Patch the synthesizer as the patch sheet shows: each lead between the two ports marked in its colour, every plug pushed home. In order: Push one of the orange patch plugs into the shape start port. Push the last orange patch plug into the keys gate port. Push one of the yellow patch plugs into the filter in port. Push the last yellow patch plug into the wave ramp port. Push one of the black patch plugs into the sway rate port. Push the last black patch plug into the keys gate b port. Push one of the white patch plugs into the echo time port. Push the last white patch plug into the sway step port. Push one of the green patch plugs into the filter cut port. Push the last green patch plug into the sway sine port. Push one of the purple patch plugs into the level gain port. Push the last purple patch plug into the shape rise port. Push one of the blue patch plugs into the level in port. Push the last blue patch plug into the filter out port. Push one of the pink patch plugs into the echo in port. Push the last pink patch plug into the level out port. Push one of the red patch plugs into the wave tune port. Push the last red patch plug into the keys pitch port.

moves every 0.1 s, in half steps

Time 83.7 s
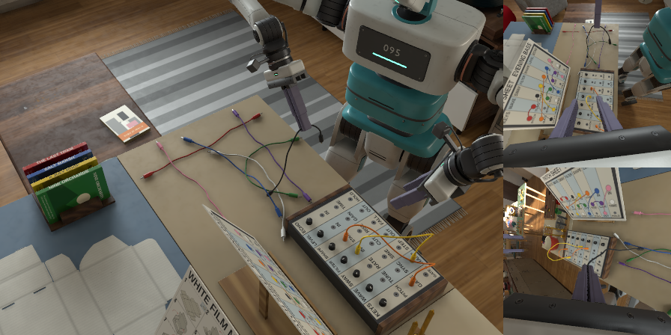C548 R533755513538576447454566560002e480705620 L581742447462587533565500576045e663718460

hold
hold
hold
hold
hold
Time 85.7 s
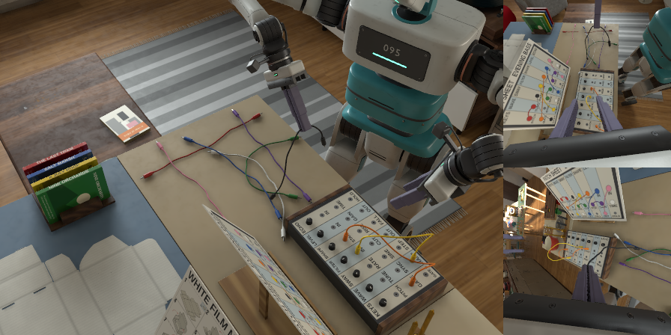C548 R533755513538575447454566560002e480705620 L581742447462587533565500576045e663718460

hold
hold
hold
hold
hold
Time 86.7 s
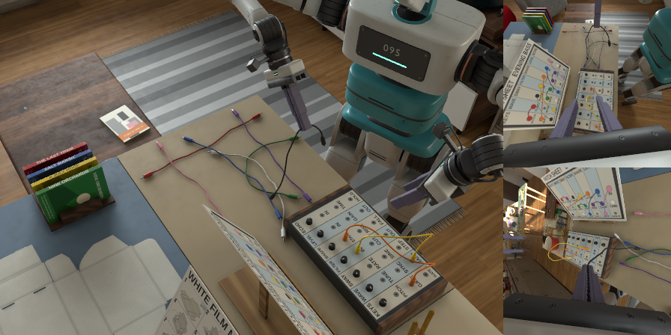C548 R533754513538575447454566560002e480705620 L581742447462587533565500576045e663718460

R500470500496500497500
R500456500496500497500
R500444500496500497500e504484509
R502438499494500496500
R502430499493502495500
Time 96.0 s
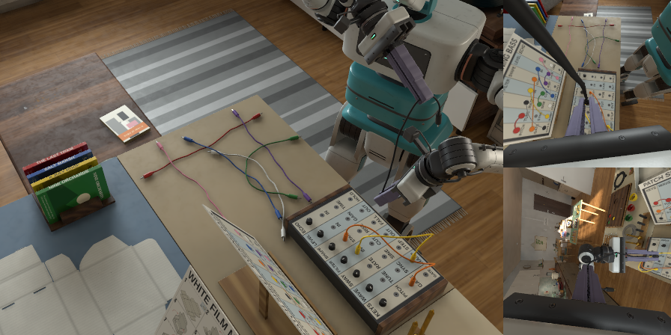C548 R584682460551546427474589538002e512671571 L573755456465589531565499576011e662723459

R500546500 L504506489501500502500
R500566500 L510516480502500504500
R500582500 L513542472503500505500
R500590500e491510504 L513568472503500505500
R500594500500500500500 L509590482e523534507
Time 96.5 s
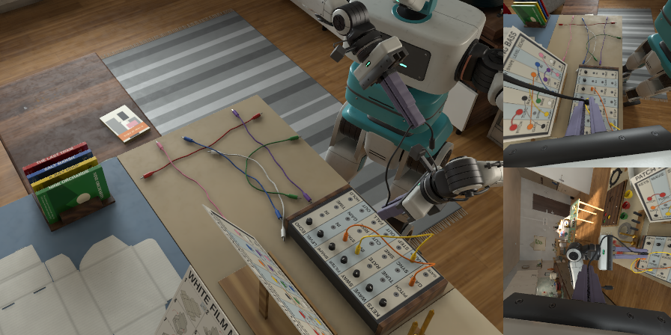C548 R584699460551545427474589537002e508674572 L575761451463587533565499576011e666728460

R500592500 L504602494e519534506
R498594501 L500606500e514534506
R500596500 L500608500
R500594500 L499604498
R500592500 L499600498
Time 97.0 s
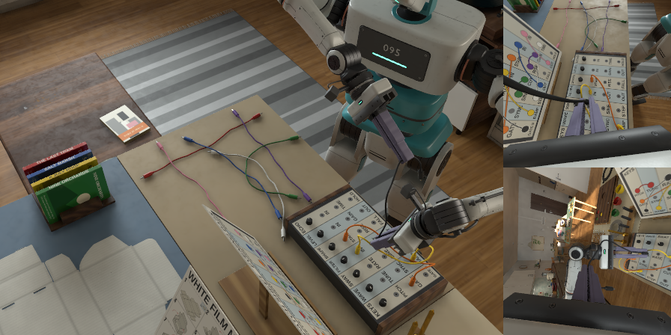C548 R584725460551545427474589537002e511674569 L576790450462587533565499576011e668738462

R501584502 L500578500
R500572500 L501554502
R500550500 L500532500
R498530501 L500516500
R498512501 L500506500
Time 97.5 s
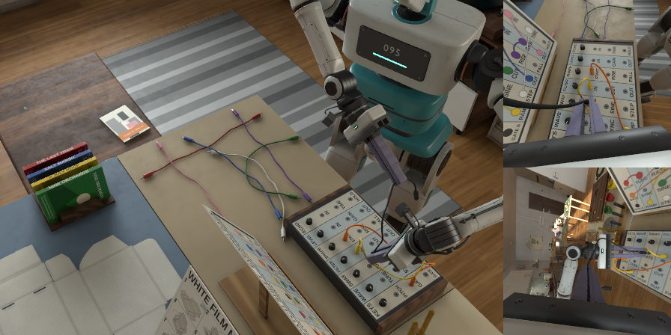C548 R584745460551545427474589537002e522670564 L576807450462587533565499576011e668743463

L500502500
hold
hold
hold
L500502500
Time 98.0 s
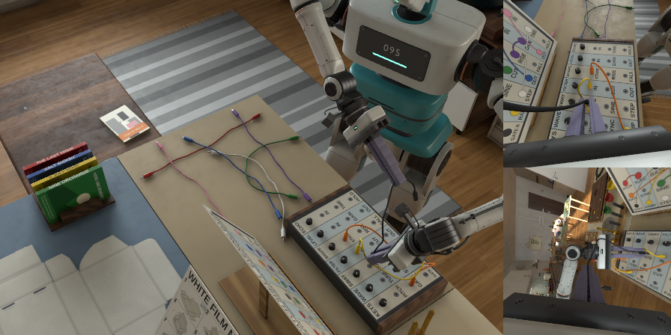C548 R584745460550546427474589537002e522670563 L576807450462587533565500576011e668743463

L500504500
L500508500
L500512500
L500514500
L500514500
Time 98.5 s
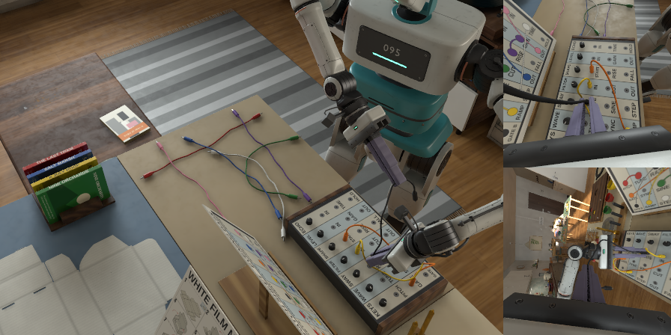C548 R584745460550546427474589537002e522670563 L576810450462587533565499576011e667744463

L500510500
L500508500
hold
hold
L502508499
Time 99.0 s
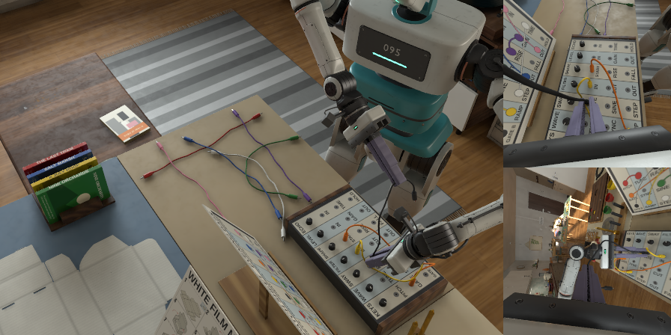C548 R584745460550545427474589537002e522670563 L576811450462586533565500576011e667745463

L502512499
L500520500e500498500
L500522500
L502522499
L502524499
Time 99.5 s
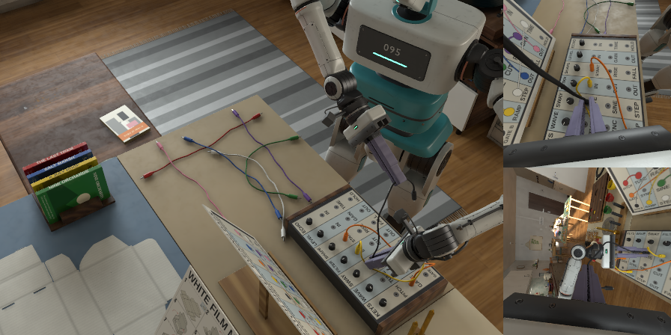C548 R584745460550545427474589537002e522670564 L576813450462586533565500576011e667745463

hold
hold
L502508499
L502502499
hold
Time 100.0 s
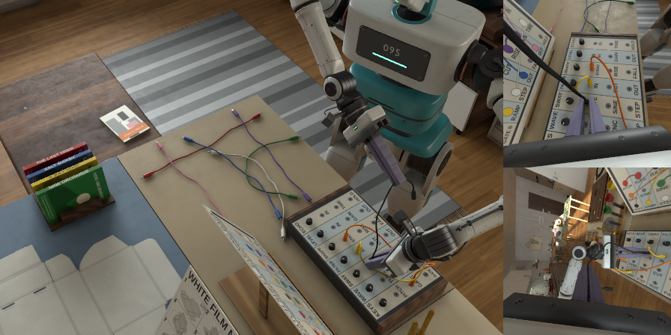C548 R584745460550546427474589537002e522671564 L576814450462586533565500576011e667745463

L502500499
hold
hold
L502500499500500500510
L502500499500500500508
hold
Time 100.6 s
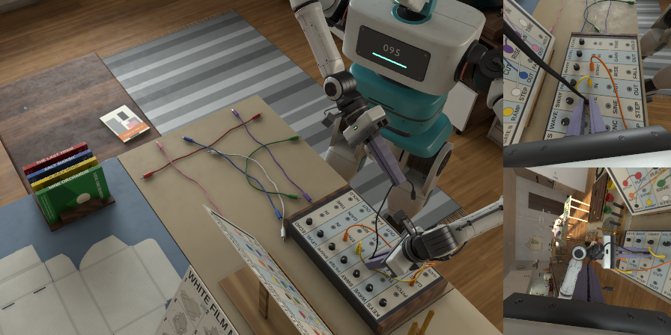C548 R584745460550545427474589537002e522671564 L576814450462586533565500576012e667745463

hold
L498500501
hold
L500494500
L503482496
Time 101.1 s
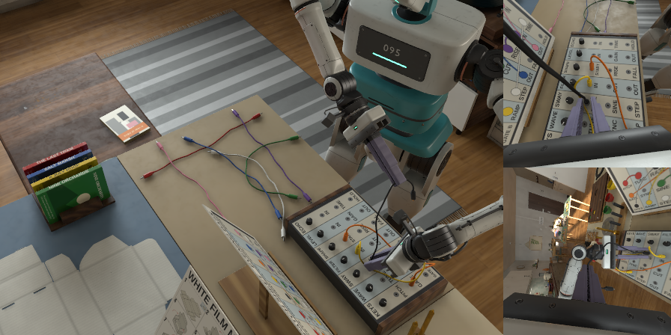C548 R584745460550546427474589537002e522671564 L576814450462586533565500576019e667745463

L506460495
L510436493
L510416493
L503404496500500500500
L501400497
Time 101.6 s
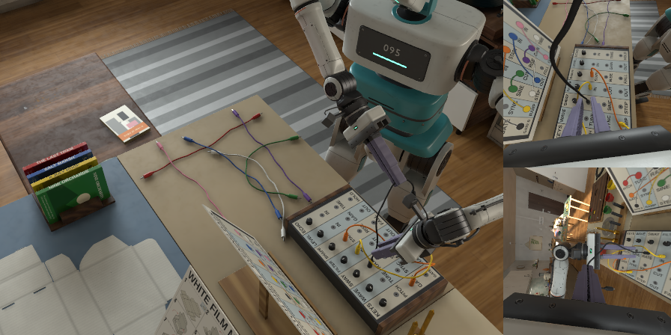C548 R584745460551546427474589537002e522671564 L578794448462586532565500576019e670738462

L505398497e499460494
L512400492e499454494
L515402486
L529408490505502496526
L544416508510504488500
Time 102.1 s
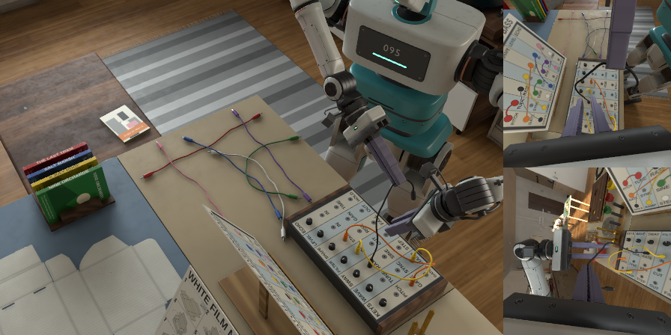C548 R584745460550546427474589537002e522671564 L581769446462587533565500576019e669728461

L552436526515506480500
L556462542518508473500
L553482550520510472500e490484498
L550490547521510474500e496480500
L539492539517508481500e501484502
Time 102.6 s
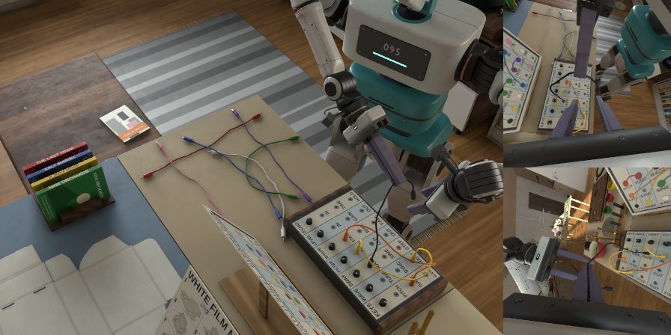C548 R584745460550545427474589537002e522670563 L597756456485586550567472569045e668721460

L526496525511504486500e504488503
L513498514507502492500e497492499
L505498506503502496500
hold
hold
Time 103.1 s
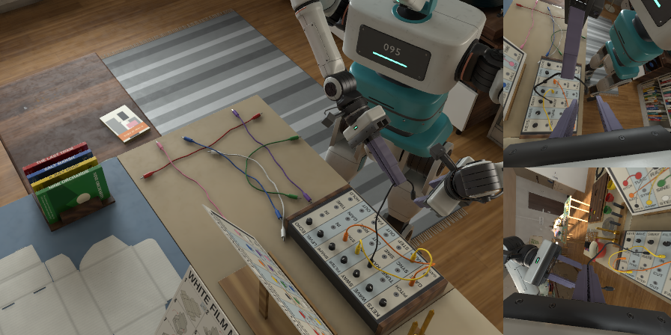C548 R584745460550545427474589537002e522670563 L600755460492584554566464565045e668719460

hold
L499506503498500501500
L500512509495500503500
L497522517492502506500
L496530524490502507489
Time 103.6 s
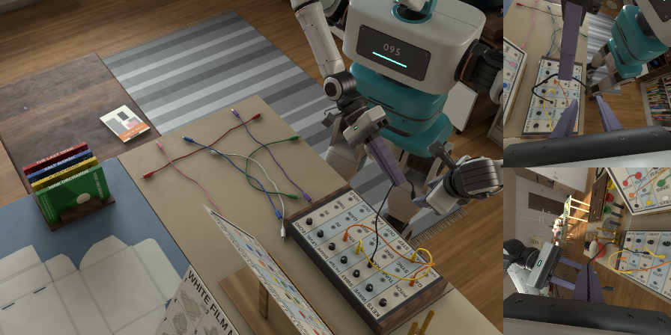C548 R584745460551546427474589537002e522670563 L600758462491585551568468566045e671721461

L494536529489500505500
L490536529491500504500
L488528526
L489520519498500501500
L493514512
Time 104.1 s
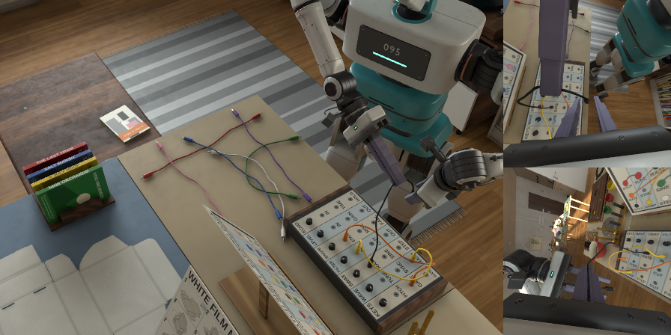C548 R584745460550546427474589537002e522670563 L597766470488588545569474568034e675724462

L497508508
hold
hold
L500500500500500500466
hold
hold
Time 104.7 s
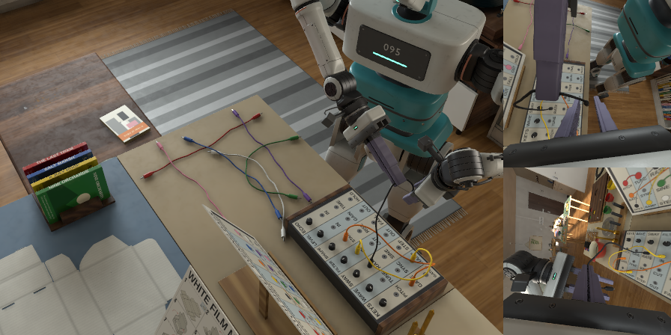C548 R584745460550546427474589537002e522670563 L597767471488588545569474568023e675724462

hold
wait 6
R500500500500500500524
hold
hold
hold
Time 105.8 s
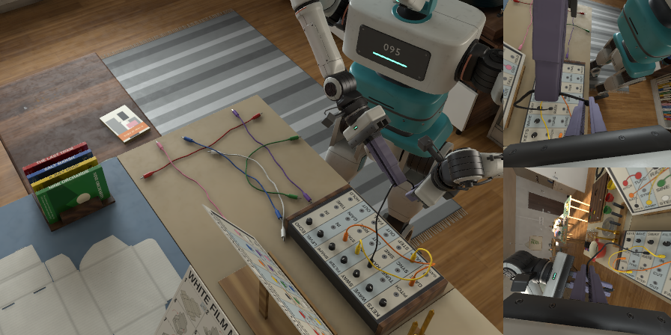C548 R584745460550546427474589537018e522670563 L597767471488588545569474568011e675724462

hold
hold
R497498504
R494492510
R485480523 L502496495499500503500
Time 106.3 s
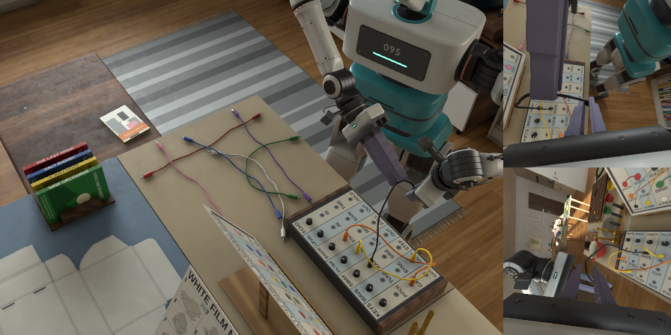C548 R583744462550546427474589537026e521670564 L597767470488588545569474568011e675724462

R475468539 L508494485498500505500
R465458552 L517488467495496509500
R460450559 L529480446492494515500
R460450559 L538474428490492520500
R462454554 L545470418489492523500
